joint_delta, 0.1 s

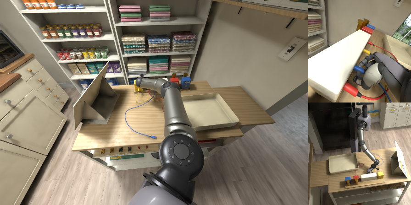R joints 84 65 66 53 61 80 -26, 432 -627 887, 26 -38 -89, -83 -56 0, 1, tips 11 29 89, 15 48 91, 6 37 53, -9 36 47. Torso joints 802. Base. Head -58 49. Camera 89 -67 1473, 35 -56 -75, -85 -52 0

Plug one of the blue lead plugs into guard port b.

R508513498527493508510499t507519489i505481487m500500500r500500500 B500500500
